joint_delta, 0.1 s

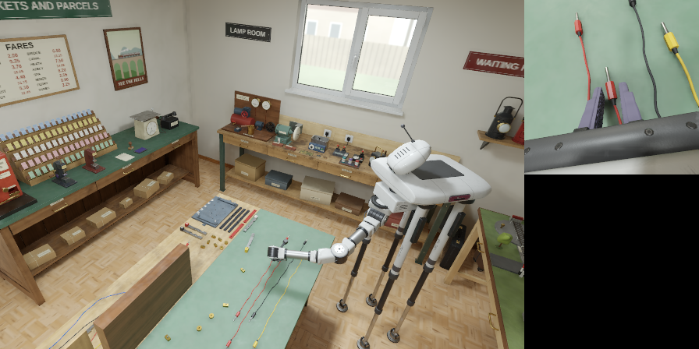R joints -32 74 91 58 60 96 108, 773 -92 35, -49 -52 -70, -72 69 0, 23. Torso joints 689. Base. Camera 1315 1147 1431, -24 -82 -52, -97 25 6

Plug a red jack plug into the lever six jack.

R493496501515503484481500 B500500500
